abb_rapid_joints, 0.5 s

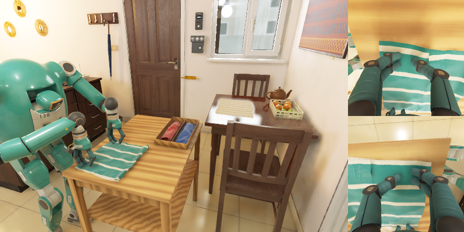R joints 56 34 -47 104 55 -103 -116, 420 -104 784, -1 0 -100, -100 -1 1, 20, tips 0 -20 145, 12 18 147, -12 18 147. L joints 46 24 -28 102 38 -114 -132, 441 127 784, 1 0 -100, 100 0 1, 20, tips 0 19 145, 12 -18 147, -12 -18 147. Torso joints 461. Base. Camera 1076 -694 1356, -29 87 -39, 95 31 -1
T_ROB_R: MoveAbsJ [55.8,34.4,-46.9,104.2,54.9,-103.1,-115.7], vmax, fine, tool0;
T_ROB_R: g_MoveTo 20.4;
T_ROB_R: Set_thumb [0.0,-19.7,145.3];
T_ROB_R: Set_index [11.5,17.8,146.8];
T_ROB_R: Set_middle [-11.5,17.8,146.9];
T_ROB_L: MoveAbsJ [46.1,23.7,-28.4,101.6,38.3,-114.2,-132.3], vmax, fine, tool0;
T_ROB_L: g_MoveTo 19.8;
T_ROB_L: Set_thumb [0.0,19.2,145.3];
T_ROB_L: Set_index [11.5,-17.7,147.0];
T_ROB_L: Set_middle [-11.5,-17.7,146.8];
Set_torso [460.9];
Set_base [0.0,0.0,0.0];

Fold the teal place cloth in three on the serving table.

T_ROB_R: MoveAbsJ [55.4,34.4,-47.2,104.4,54.5,-102.8,-115.5], vmax, fine, tool0;
T_ROB_R: g_MoveTo 20.8;
T_ROB_R: Set_thumb [0.0,-20.0,145.0];
T_ROB_R: Set_index [11.5,17.5,146.8];
T_ROB_R: Set_middle [-11.5,17.5,146.9];
T_ROB_L: MoveAbsJ [45.6,23.7,-28.7,102.0,38.1,-114.0,-132.1], vmax, fine, tool0;
T_ROB_L: g_MoveTo 20.1;
T_ROB_L: Set_thumb [0.0,19.6,145.0];
T_ROB_L: Set_index [11.5,-17.6,147.0];
T_ROB_L: Set_middle [-11.5,-17.6,146.9];
Set_base [0.0,-0.1,0.0];
